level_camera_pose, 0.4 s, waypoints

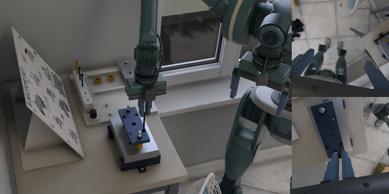R 34 978 1076, 0 100 -1, 96 0 30, 8. L 304 782 909, 0 100 0, -85 0 53, 110. Base. Camera 1171, 3 65 76, 100 -4 0
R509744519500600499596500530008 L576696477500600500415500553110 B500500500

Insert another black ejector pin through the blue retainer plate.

R509756519500600498596500530000
